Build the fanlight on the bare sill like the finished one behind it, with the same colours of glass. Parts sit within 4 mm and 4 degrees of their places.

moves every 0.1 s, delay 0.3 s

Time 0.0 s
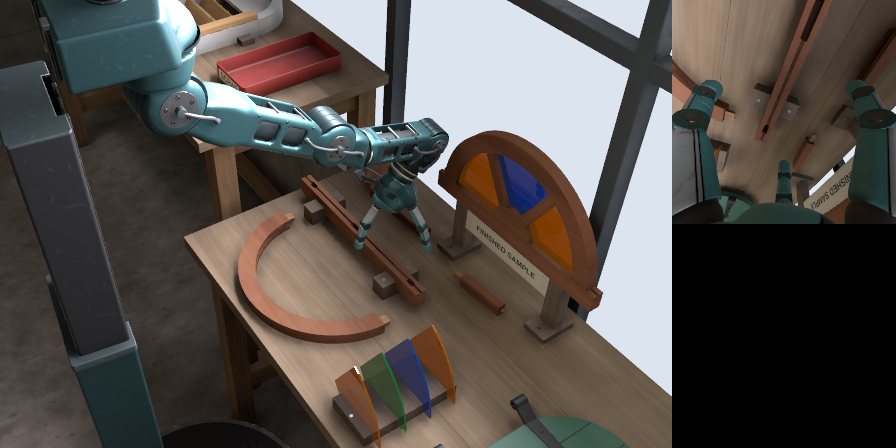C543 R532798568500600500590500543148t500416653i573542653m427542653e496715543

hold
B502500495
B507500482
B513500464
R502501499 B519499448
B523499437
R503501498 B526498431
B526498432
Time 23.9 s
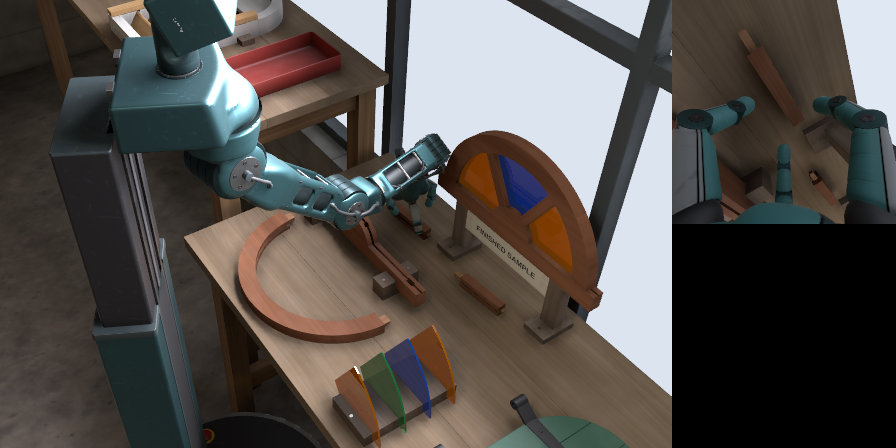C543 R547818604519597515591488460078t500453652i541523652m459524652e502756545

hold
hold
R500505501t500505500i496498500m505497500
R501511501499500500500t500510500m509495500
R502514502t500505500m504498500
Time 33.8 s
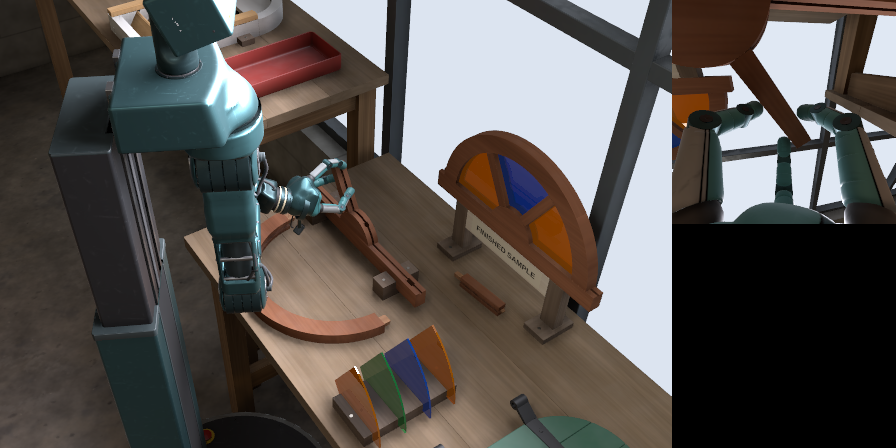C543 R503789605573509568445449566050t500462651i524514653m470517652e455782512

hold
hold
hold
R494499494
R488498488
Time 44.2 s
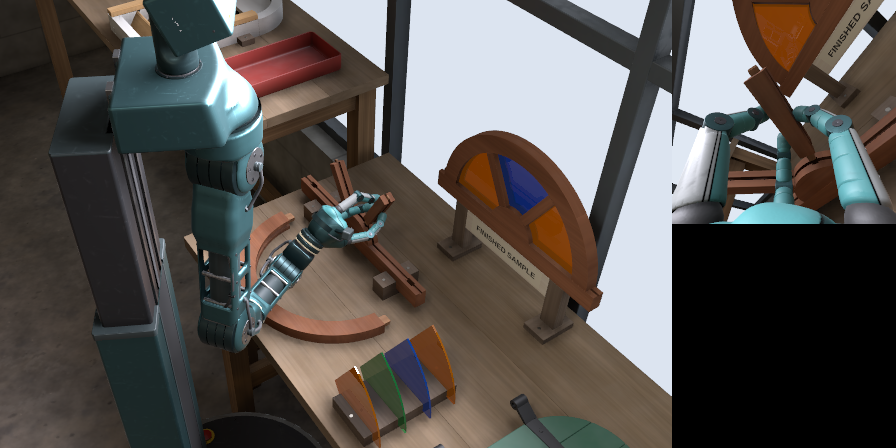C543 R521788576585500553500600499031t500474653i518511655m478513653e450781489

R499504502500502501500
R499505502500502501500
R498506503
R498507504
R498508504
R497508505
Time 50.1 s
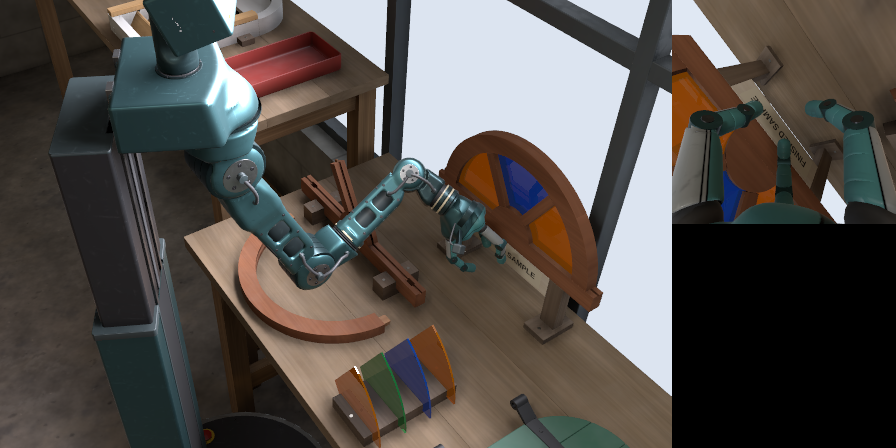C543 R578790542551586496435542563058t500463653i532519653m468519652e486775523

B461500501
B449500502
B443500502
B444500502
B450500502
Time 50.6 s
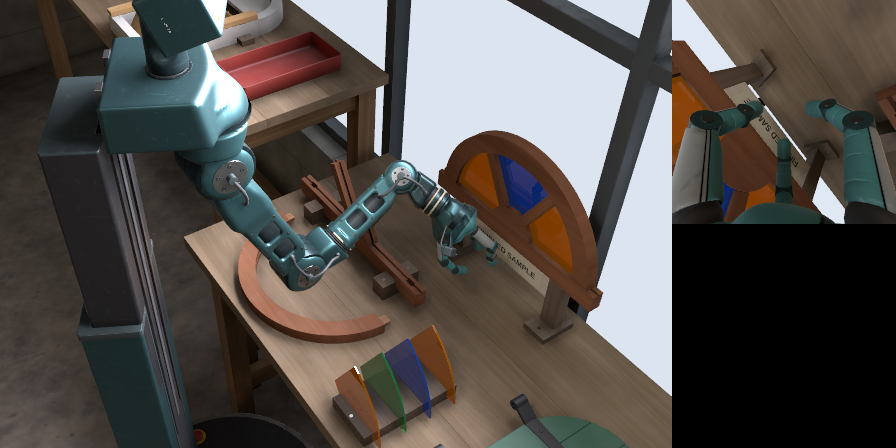C543 R573791541550586496435541563058t500463653i532519653m468519652e478775522

B462500501
B477500500
hold
hold
hold
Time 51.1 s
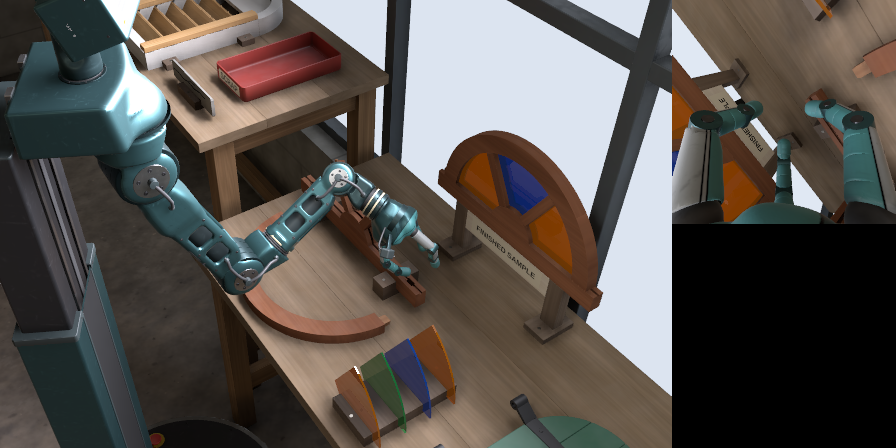C543 R542789539551586496435542563058t500463653i532519653m468519652e451775520

hold
hold
hold
hold
hold
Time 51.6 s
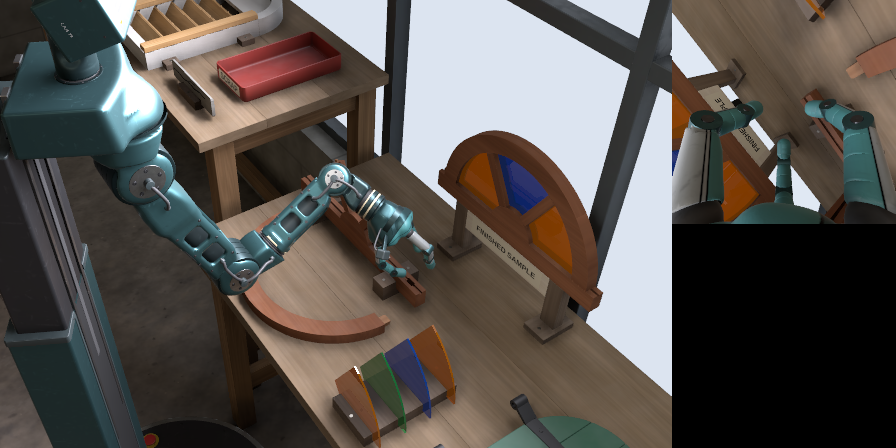C543 R541790539551586496434542563058t500463653i532519653m468519652e449775520

hold
hold
R501498494501499502500t500503500i497499500m502499500
R504497487502498505500t500508500i493496500m507496500
R507496478504497509500t500512500i489494500m510494500
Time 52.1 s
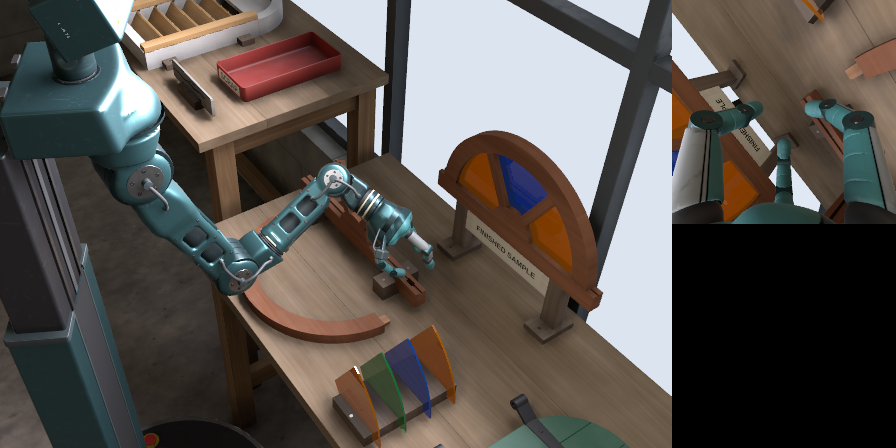C543 R541790538551586496435542563058t500463653i532519653m468519652e449775520

R509495471505497512500t500508500i490494500m510494500
R510494463506496515500t500507498i491495497m508495498
R511492458507494517500t500502500i498499500m501499500
R510491454508493517500t500503499i496498498m504498499
R508491453509493517500t500510496i487493494m512493494
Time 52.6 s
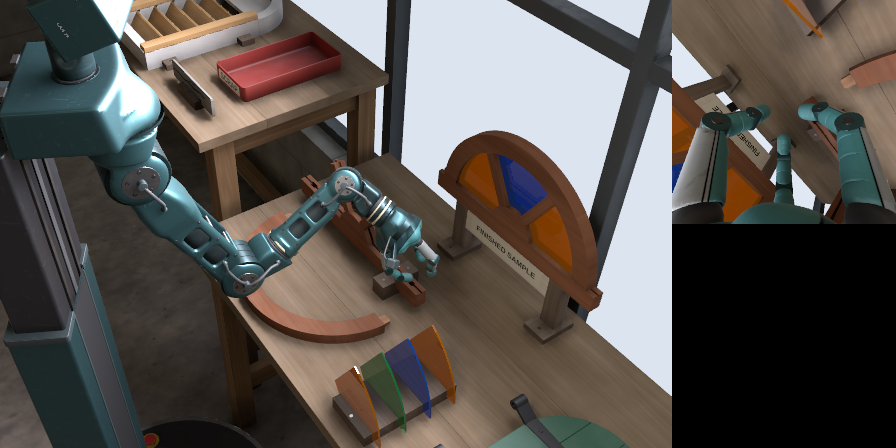C543 R543789530541591502428531563037t500474653i523513653m476514653e454773516

R505493452509494516500t500502499i497499499m502499499
R503495452510493516500t500506498i493496497m507496497
R502500451510493515500t500495503i508505504m493504504
R501505451511493515500
R500511452511494514500
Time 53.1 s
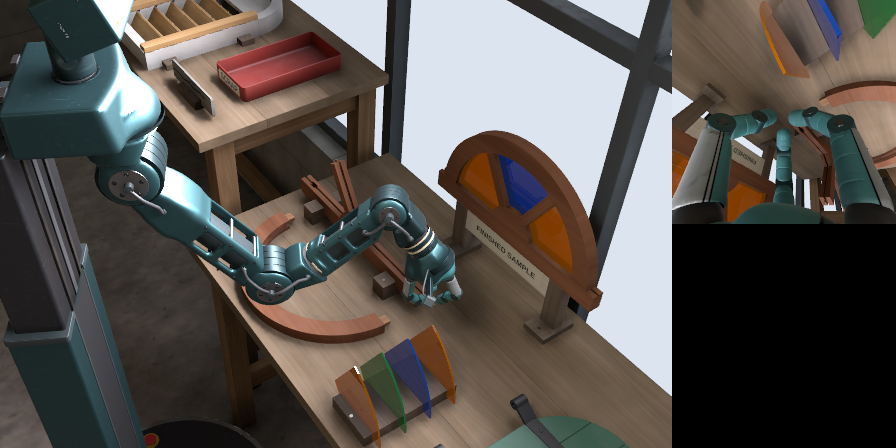C543 R547785510514598517418502557017t500481650i513508649m486508649e471765503

R498515454510494513500
R495518463509495511500t500499500
R493520475507496508500
R493519490504498504500
R495515501
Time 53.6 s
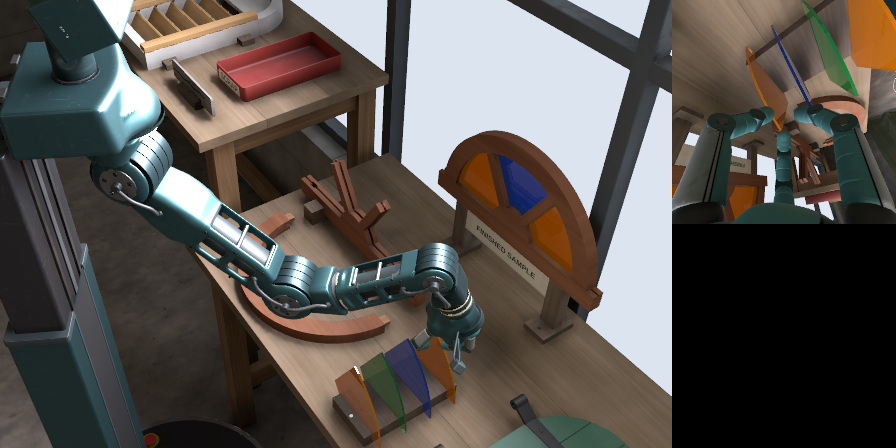C543 R546787485484592535415469543029t500478652i520511652m480511652e482752484

R497510505
R499505503
hold
hold
hold
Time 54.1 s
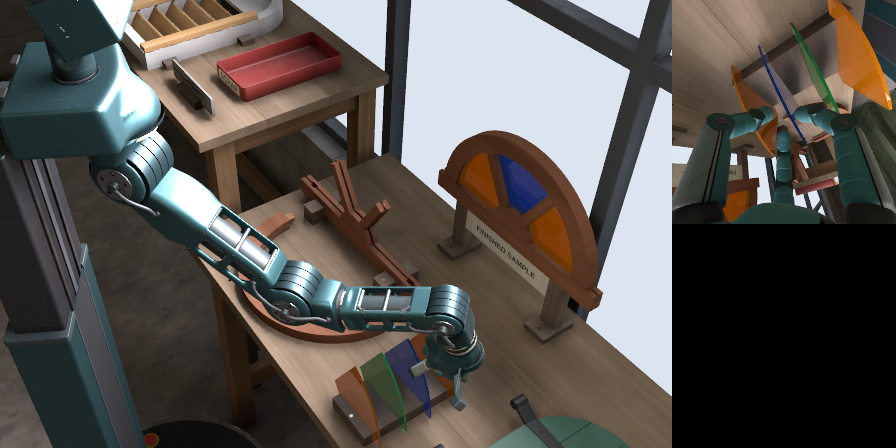C543 R543796477473587542417457536030t500477652i520512652m480512652e482750479

hold
R497505504t500502500i498499500m502499500
R495510506t500505500i496498500m504498500
R494515508m504497500
R495515508t500505500i496498500m504497500
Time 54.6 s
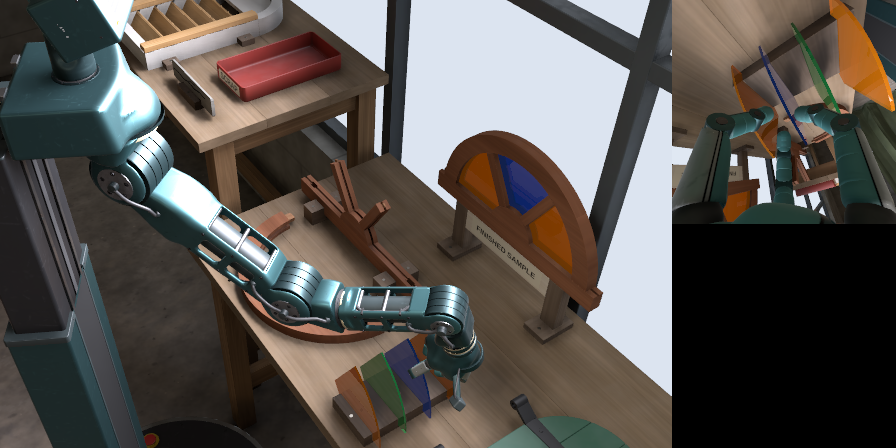C543 R543797477473587542417457536030t500477652i520512652m480512652e482751480

R494516508t500505500i496498500m504497500
R495514507t500505500i496498500m505497500
R497510504t500505500i496497500m505497500
R499505502t500505500i496497500m505497500
Rt500505500i496497500m505497500
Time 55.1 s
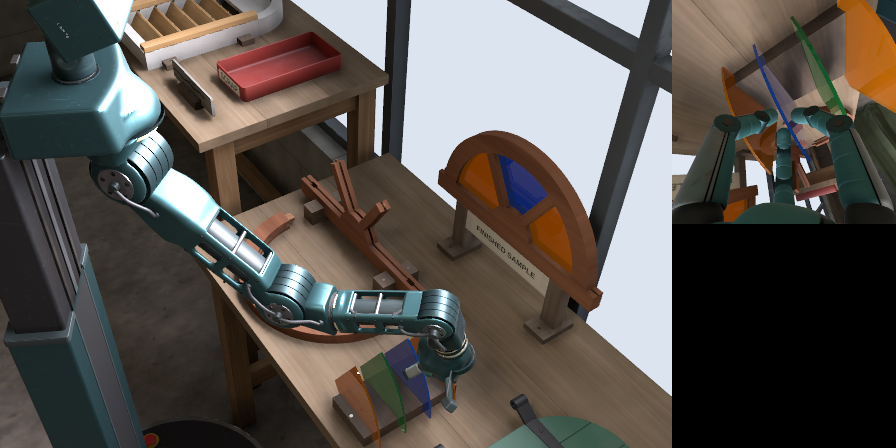C543 R541803481473587542417457536020t500483652i516509652m484509653e479755482

Rt500505500i495497500m505497500
Rt500499500i500500499m505497500
Rt500504497i493496496m506496496
Rt500514492i481489488m517490488
Rt500522486i471483478m526485477
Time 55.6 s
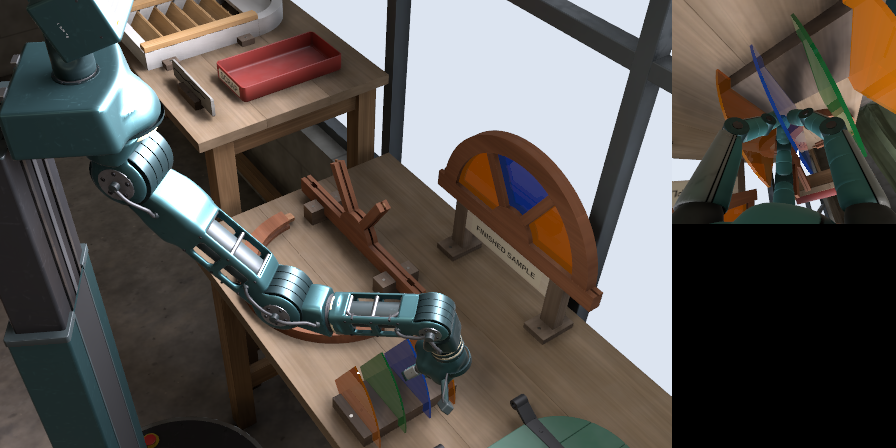C543 R540807482473587542417457536005t500490653i511507653m491505653e478757483

Rt500523485i469482474m529483474
Ri469482475m528484475
R500498500
R500492500
R500484500
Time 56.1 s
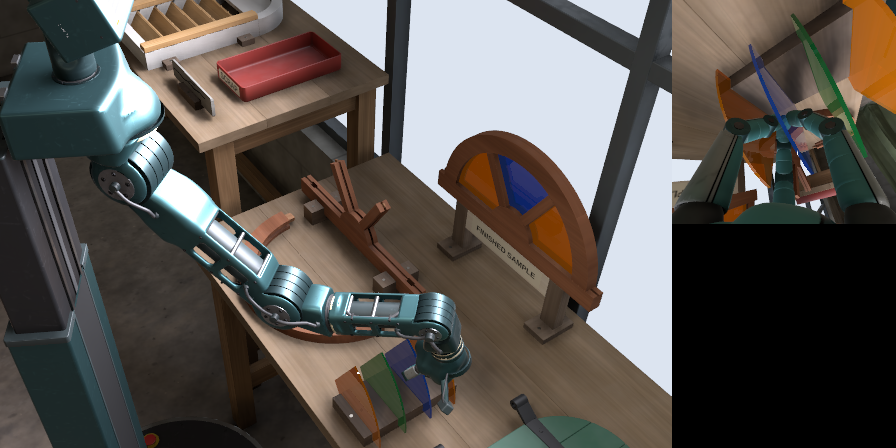C543 R539807482473587542417457536000t500494651i510506652m495503651e478757483

R500476501
R499472504499500500500
R496470515497499500500
R492471527494498499500
R487475540492497498500
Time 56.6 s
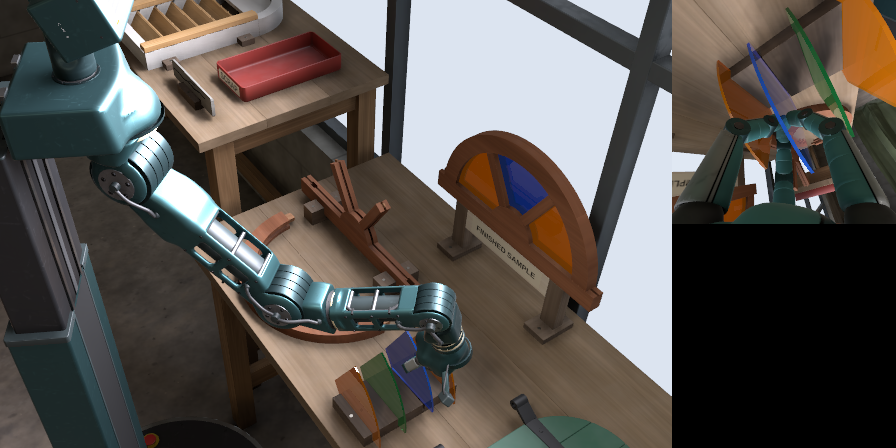C543 R539800483473587542417457536000t500494651i510506652m494503651e478756483

R483481547491498497500
R480485550490499496500
R479488550490499495500
R480490550491499494500
R481491551492499494500
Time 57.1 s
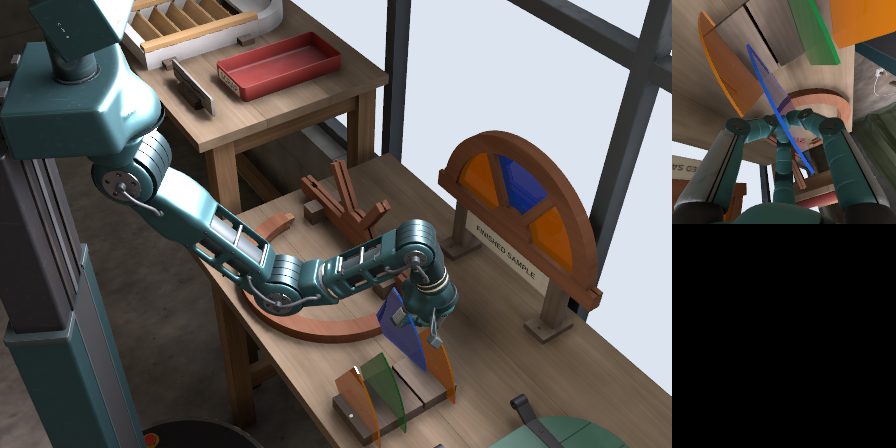C543 R535788497475592531415464538000t500494651i510506652m494503651e476760493

R484490552491499493500
R487490553491499493500
R490490554490499492500
R491489554489499492500
R491487554489498493500
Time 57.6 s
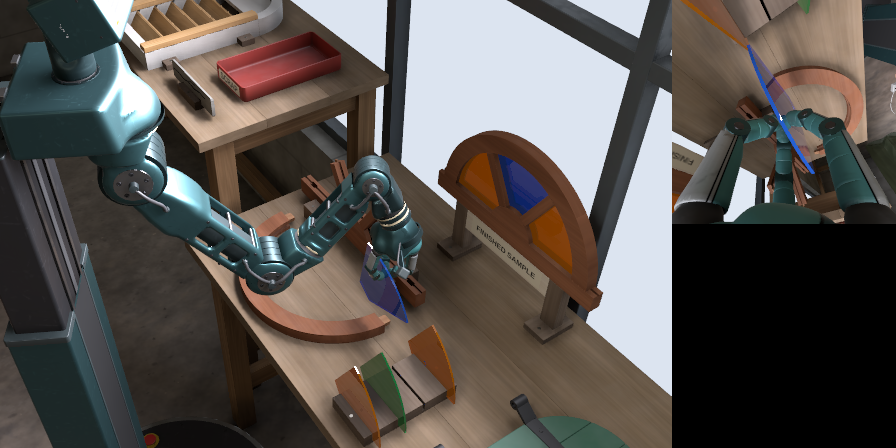C543 R524782526488599512411484542000t500494651i510506652m494503651e468766512

R490486553489498493500
R488485551489498493500
R484483550489498493500
R480482548489498494500
R478481547489499494500
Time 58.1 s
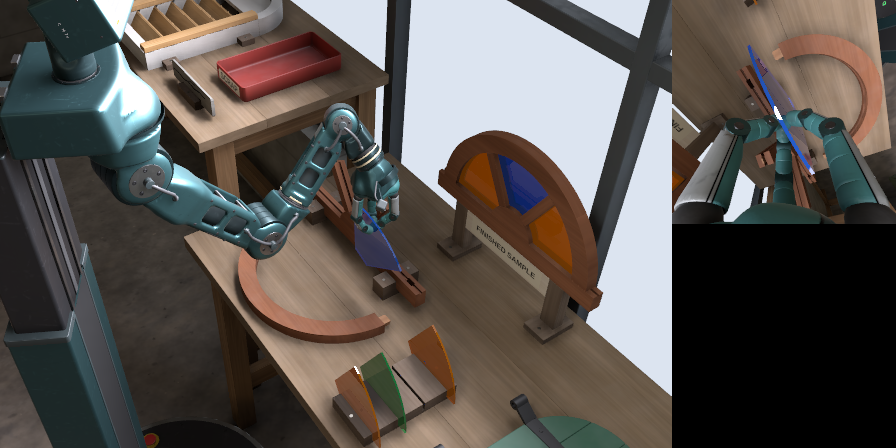C543 R519776553502600492409505540000t500494651i510506652m494503651e463763532

R479480546490501493500
R481480547490502493500
R488483545491502492500
R496486543491503491500
R505494536493503492500
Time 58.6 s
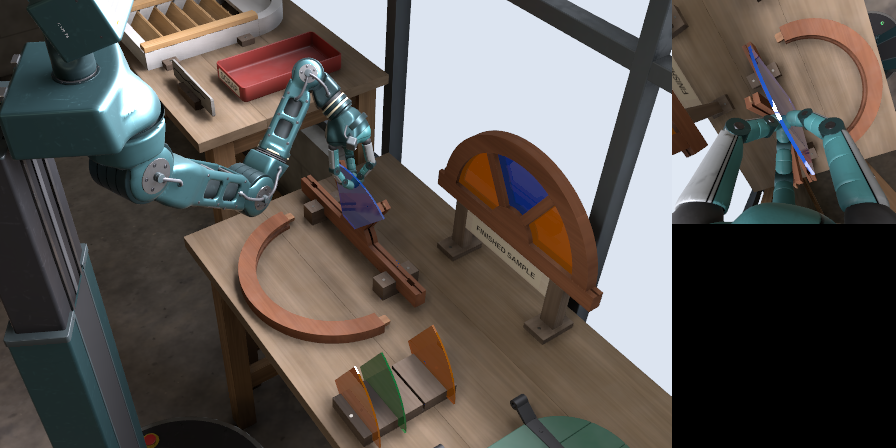C543 R509766578514595473410524537000t500494651i510506652m494503651e456754553

R510502527495502494500
R511513516497501496500
R508519508499501497500
R504520503
R501516501
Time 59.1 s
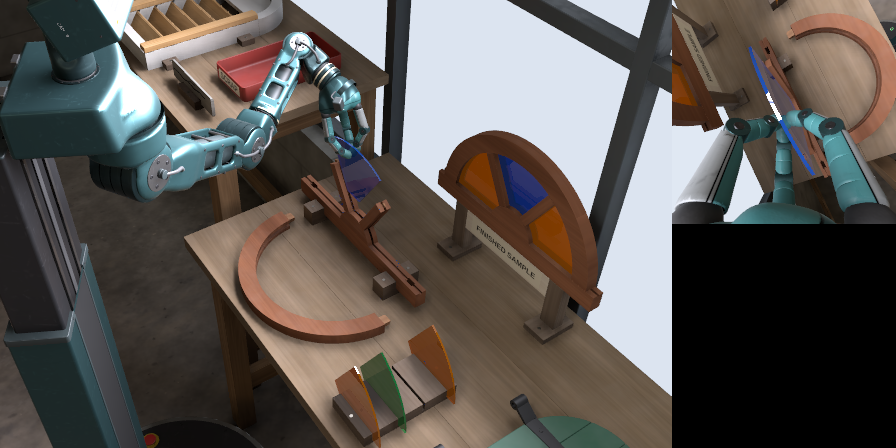C543 R510763596525588459416541536000t500494651i510506652m495503651e452737568

R500511499
R500507499
R500503499
R500501500
hold
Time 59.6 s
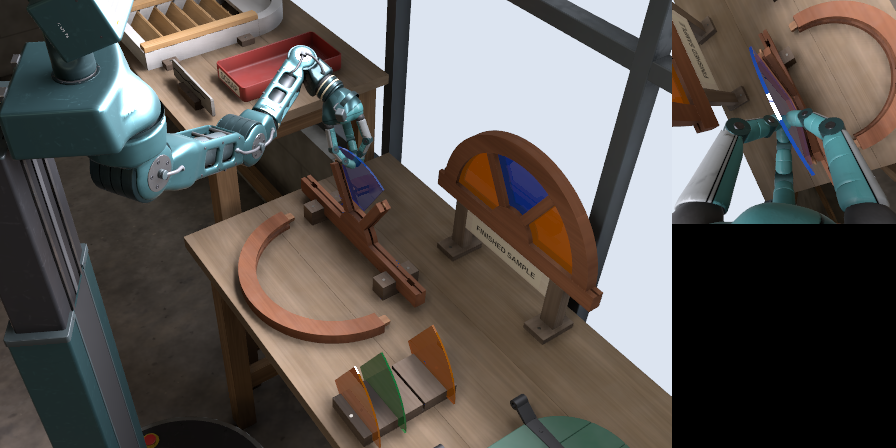C543 R511771598527587459417543536000t500494651i510506652m495503651e453735569

hold
hold
R500502499499500500500
R500505499499501500500
R500506499499501500500
R500505499499501500500
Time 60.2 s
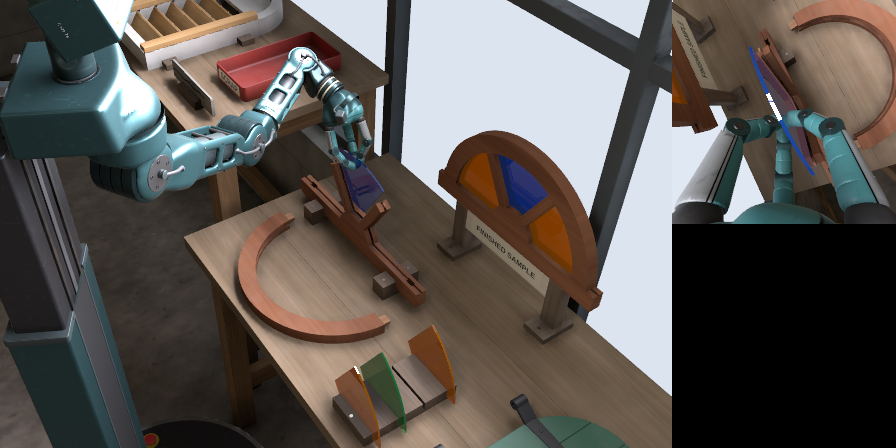C543 R511772598526587459417542536000t500494651i510506652m495503651e453736569

R500504499
R500503500
hold
hold
hold
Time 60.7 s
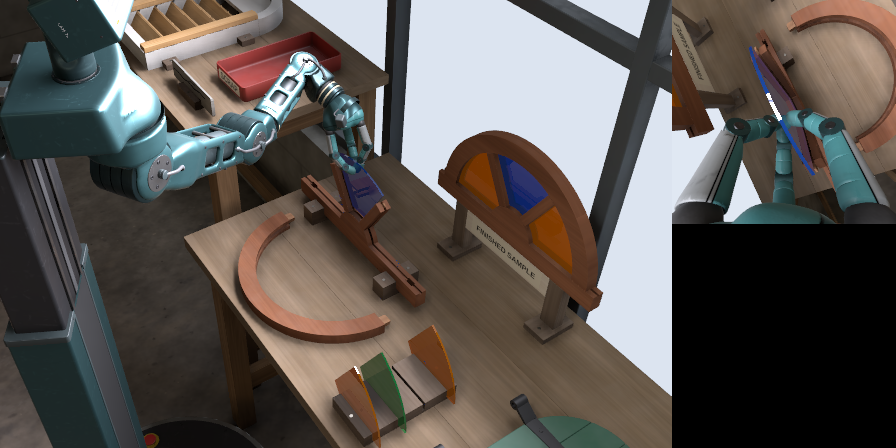C543 R512775597526586457418543537000t500494651i510506652m495503651e453735569

R500498500498500499500
R500497500497501499500
R499499500497501499500
hold
R500501500
hold
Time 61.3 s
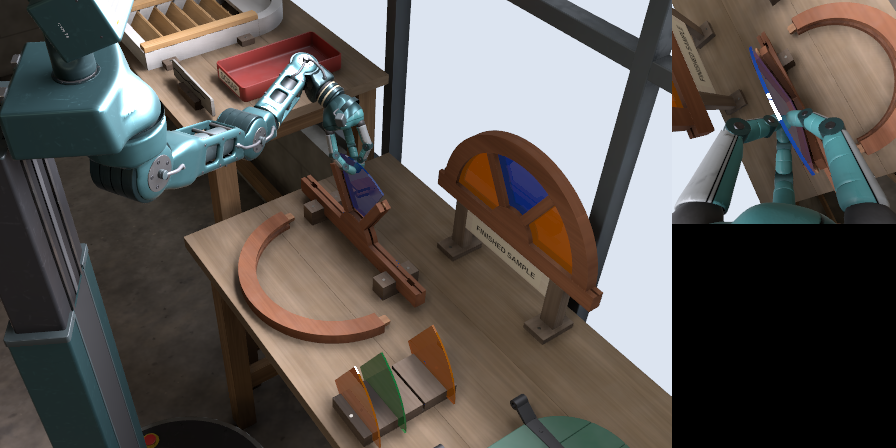C543 R512775597526585454418545536000t500494651i510506652m495503651e453733570

hold
hold
R499501500
R498502500
R499503500
R500503500
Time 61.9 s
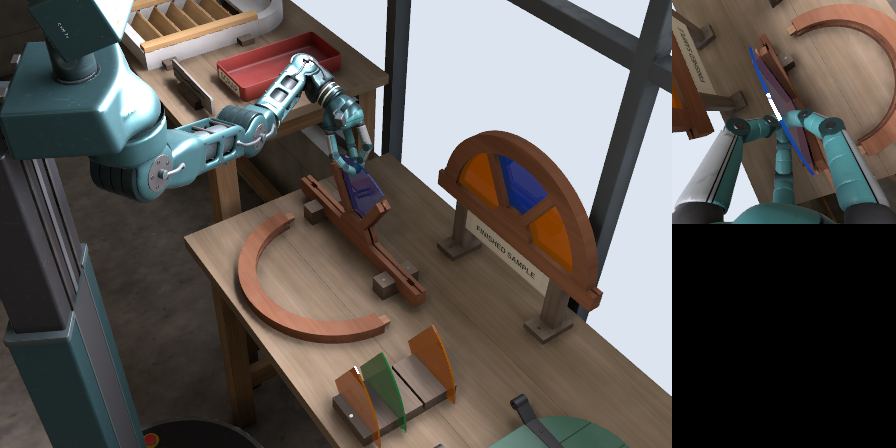C543 R512775597526585454419545536000t500494651i510506652m495503651e453731571

R500503500
R499504500
hold
R500501499
hold
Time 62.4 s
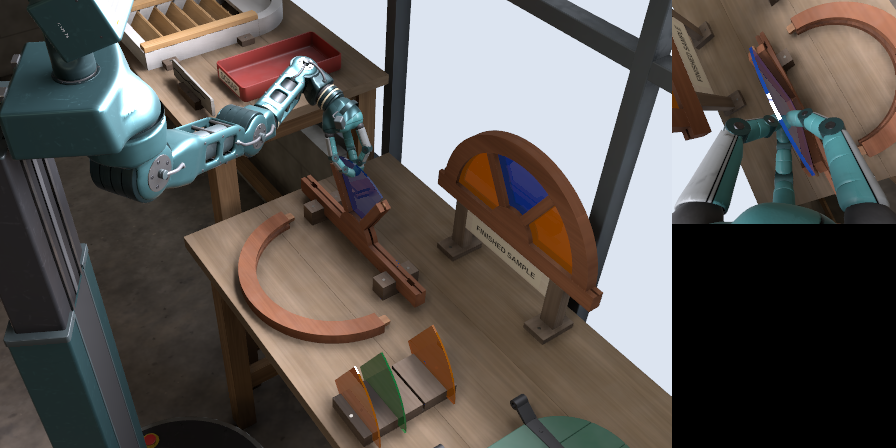C543 R511777597526585454419545536000t500494651i510506652m495503651e453731571

hold
R500501500
R501504500
R501504500
R500503499
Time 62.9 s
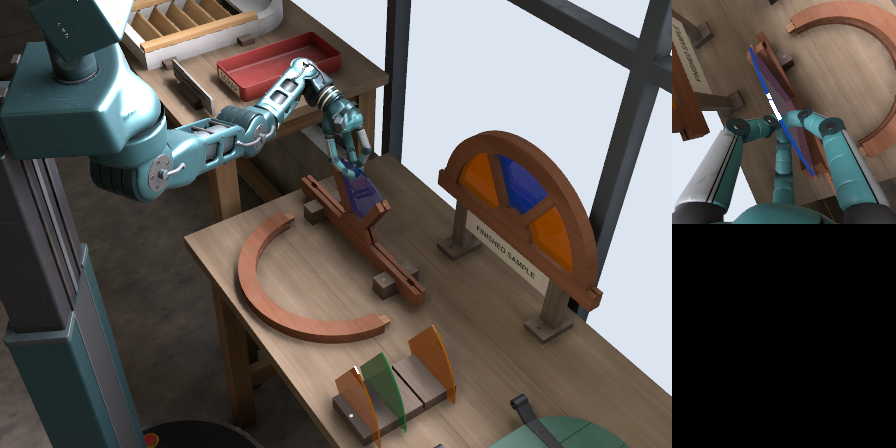C543 R511778597526585454419545536000t500494651i510506652m495503651e453731571

R500502499
hold
R500501500
hold
hold
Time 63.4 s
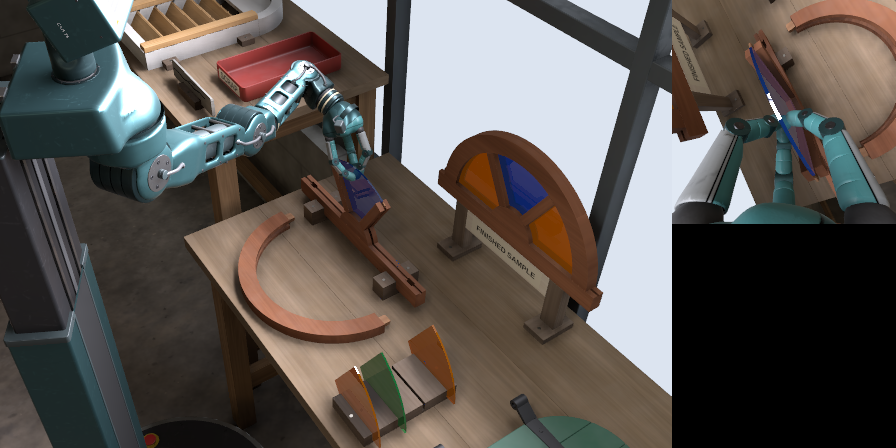C543 R512779597527585454419545536000t500494651i510506652m495503651e453731571

hold
Rt500504496i486492490m511494491
Rt500488501i507504500m493504500
Rt500488501
Rt500487501i507504499m493504499
Rt500486502i507504500m493504500
Rt500493501i506503500m491505501
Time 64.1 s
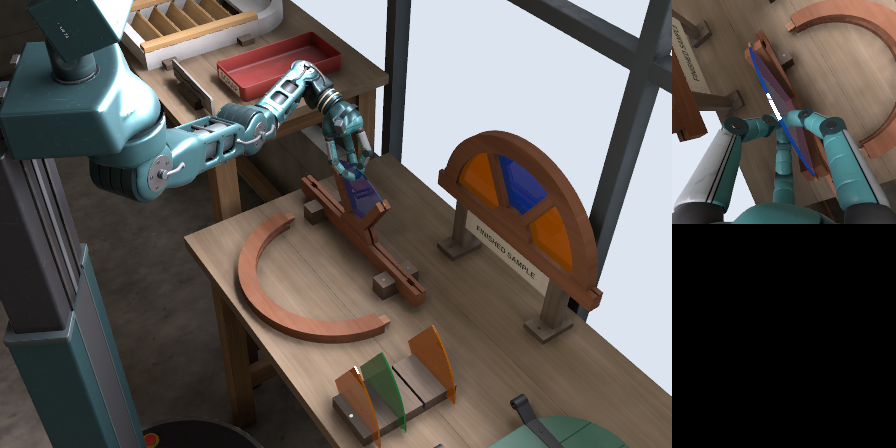C543 R511779597527585454419545536001t500492650i510506652m494503651e453730571

Rt500498501i503502501m492505502
hold
Ri500500501
Rt500501500
Rm500500501
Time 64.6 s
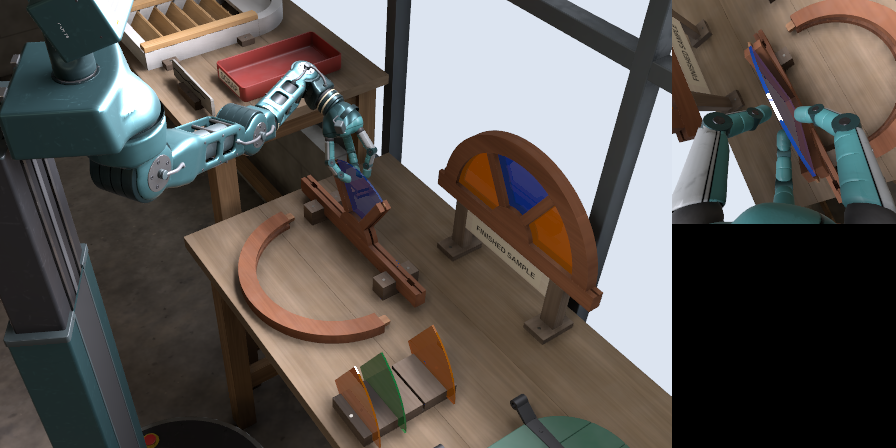C543 R512780597526585454419545536030t500475652i520512651m482510651e453731571

hold
R500499500
R498494503
R496487507
R494482510
R494480510
R495480509500500501500
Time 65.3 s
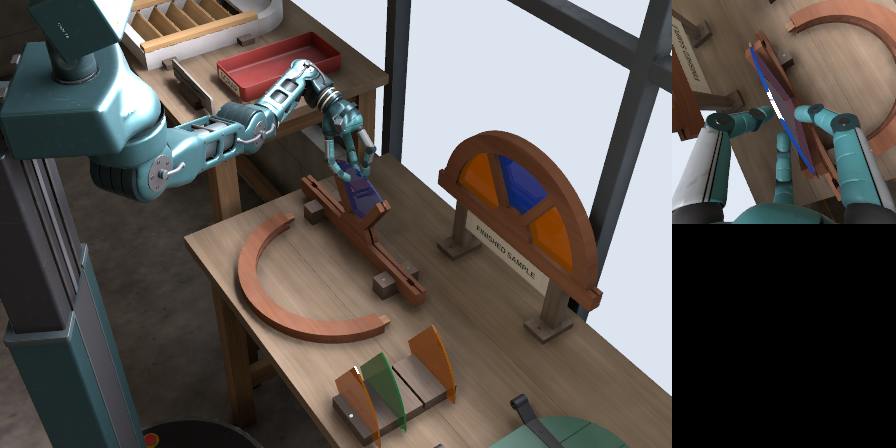C543 R511778598526585454419545536030t500477652i520512652m480512653e453730572

R499479506501501502500
R508481499503502504500
R519486490505503506500
R529493477507503507500
R535498467508503508500
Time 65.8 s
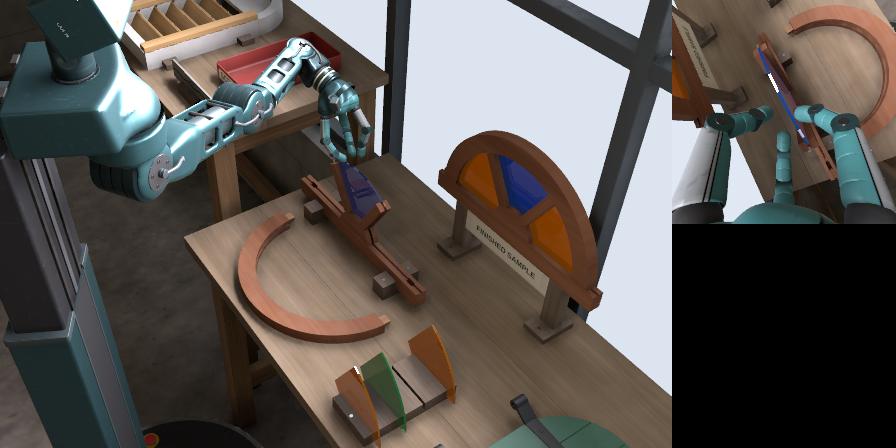C543 R509769602525585454418544537030t500477652i520512652m480512653e453721575

R536503459508502508500
R535505456508501508500
R532508454508501507500
R530509454509501507500
R529510453509500506500
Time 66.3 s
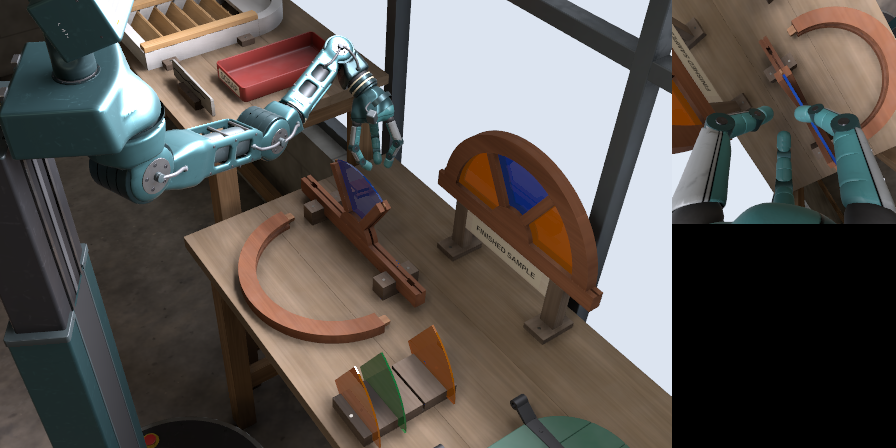C543 R525766588510593465415527546030t500477652i520512652m480512653e464729566

R528511452509500506500
R526511451509500506500
R525511451509500506500
R523511450510500505500
R522510449511500504500
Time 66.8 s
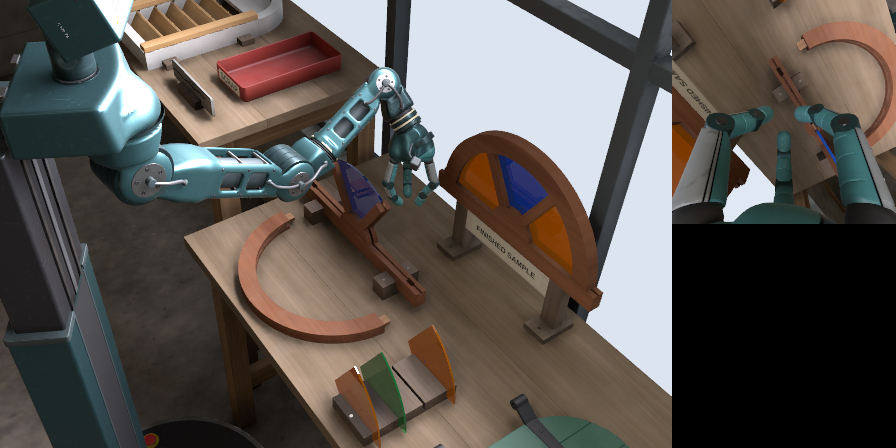C543 R539771566499598479413510549030t500477652i520512652m480512653e476740548

R520510449511500504500
R519509448510500504500
R516510446510500504500
R513511447510499503500
R510512447510499503500
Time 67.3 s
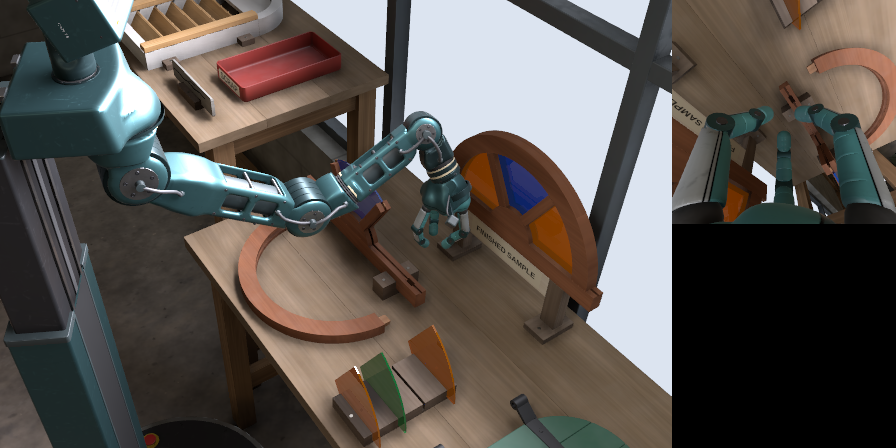C543 R551777538489599499413491549030t500477652i520512652m480512653e485744528

R508514446510499503500
R504515446509499503500
R501517447509499503500
R498519450509500503500
R496520454509500502500
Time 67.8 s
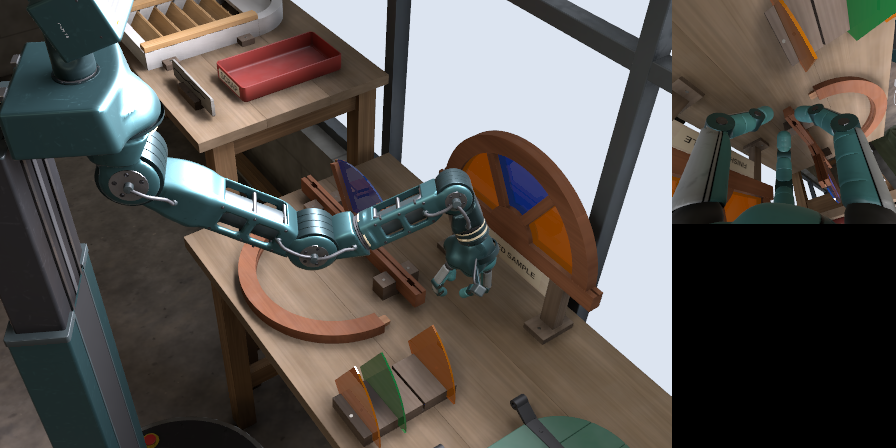C543 R557783511482597517414476544030t500477652i520512652m480512653e490745507

R494522464507500501500
R493522476505501500500
R494519491503501500500
R496515501
R498509504
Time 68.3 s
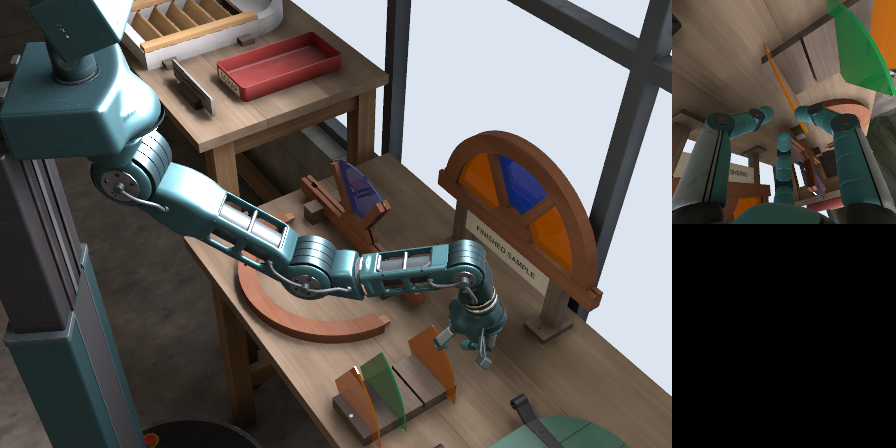C543 R555794488478592531415466540030t500477652i520512652m480512653e489744489

R499504503
hold
R500500500
hold
hold
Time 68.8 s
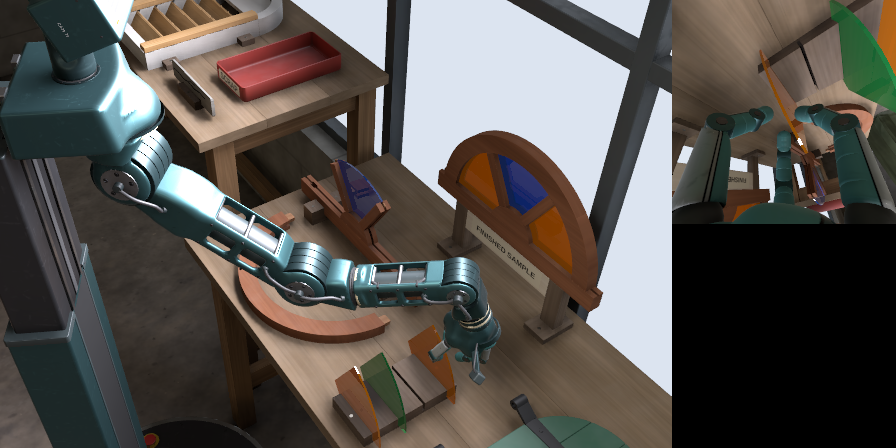C543 R554799488478592533415466540030t500477652i520512652m480512653e487747487

R499506503499500500500t500505500i496498500m505497500
R497512505
R496516507t500505500i496497500m505497500
R496515506t500505500i496497500m505497500
R497512504t500505500i496497500m505497500
R499506502t500505500i495497500m505497500
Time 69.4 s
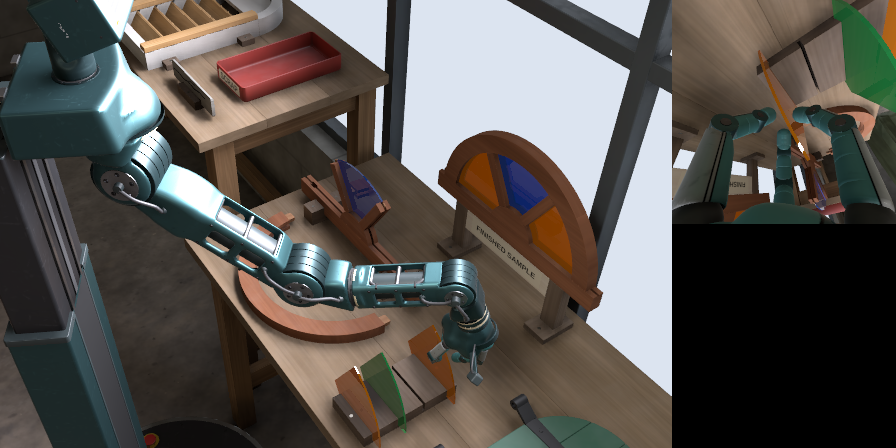C543 R553802489478592532415466540024t500480652i518510653m483510653e486749488

R499503501t500505500i495497500m505497500
Rt500505500i495497500m505497500
R500500500t500505500i495497500m505497500
Rt500505500i500500499m501499499
Rt500506500i500500499
